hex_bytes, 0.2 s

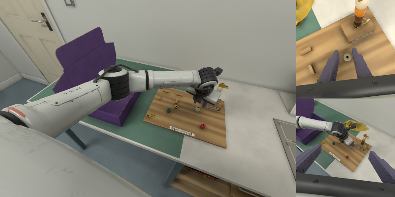R 298 128 135, -21 63 74, 98 9 19, 128. L 272 489 425, 30 89 35, 76 0 -64, 35. Base. Head 27 47. Camera 556, 0 73 68, 100 0 0

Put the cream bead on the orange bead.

8008008008008008000007D5805849800800800B9A800800800800800
